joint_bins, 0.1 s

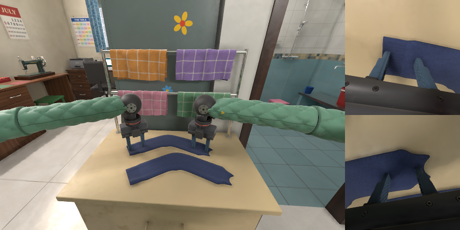R joints 93 38 -89 115 -87 91 -80, 673 -64 814, 0 0 -100, -38 -92 0, 50. L joints 92 56 -88 121 92 -93 98, 655 231 814, 0 0 -100, 53 -85 0, 49. Torso joints 442. Base. Head 6 26. Camera 152 11 1232, 89 9 -44, 10 -99 0

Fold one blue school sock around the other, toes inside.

128 127 128 127 128 128 128 102 128 128 128 128 128 128 128 104 128 128 128 128 128 128
